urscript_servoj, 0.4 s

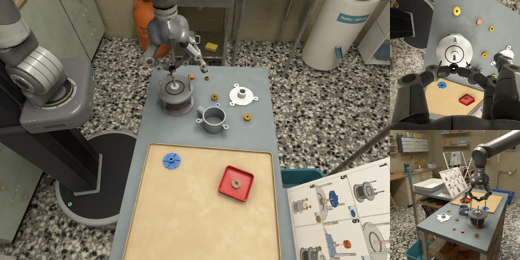R joints 28 1 23 114 -22 77 -32, 475 -33 1041, 0 0 -100, 99 11 0, 14, tips 0 -22 159, 30 95 176, 0 15 160, -30 95 176. Torso joints 676. Camera 476 -603 1563, 6 53 -85, 99 -14 -2
servoj([0.4819, 0.0118, 0.4068, 1.9957, -0.3850, 1.3418, -0.5631])
rq_move(231)
set_thumb([0.000, -0.022, 0.159])
set_index([0.030, 0.095, 0.176])
set_middle([0.000, 0.015, 0.160])
set_ring([-0.030, 0.095, 0.176])
set_torso([0.676])

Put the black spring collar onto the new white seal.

servoj([0.4731, 0.0450, 0.4062, 2.0426, -0.3668, 1.2468, -0.5153])
rq_move(255)
set_thumb([0.000, -0.015, 0.155])
set_index([0.030, 0.095, 0.177])
set_middle([0.000, 0.005, 0.155])
